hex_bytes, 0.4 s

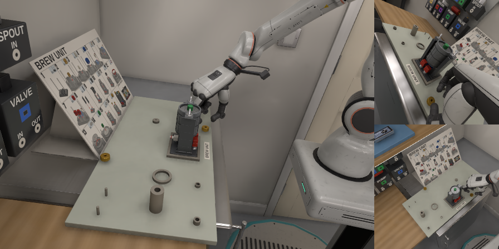R 120 443 782, 0 100 0, -89 0 -46, 19, tips 24 38 155, 24 95 157, 9 61 105, -14 57 94, -30 55 84. Base. Camera 1342, 6 51 86, 99 -12 0

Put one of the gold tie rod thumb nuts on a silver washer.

7F880B967800800800DBB800800800800800800800800800800800800800800800800800800
